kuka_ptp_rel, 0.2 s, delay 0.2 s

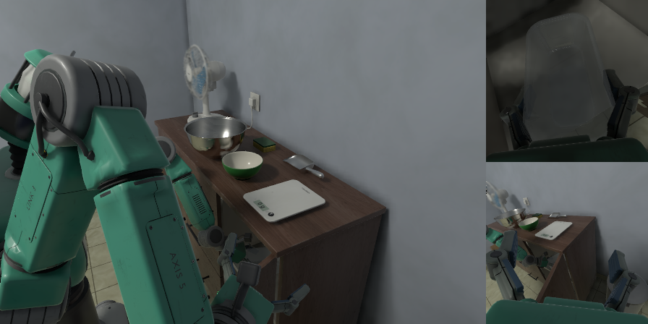R joints 158 8 -64 129 -91 105 -125, 375 -465 959, 81 59 -7, 52 -76 -40, 116. L joints 90 -9 33 74 18 37 131, 630 -39 482, 73 -30 -62, -38 -93 0, 98. Torso joints 55. Base. Camera 155 -785 1333, 43 78 -44, 88 -48 0

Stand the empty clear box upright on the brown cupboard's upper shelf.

L: PTP_REL {A1 -2.79, A2 -1.85, A3 -1.23, A4 -7.26, A5 2.59, A6 -3.83, A7 -2.41}
L: GRIP(89.0)
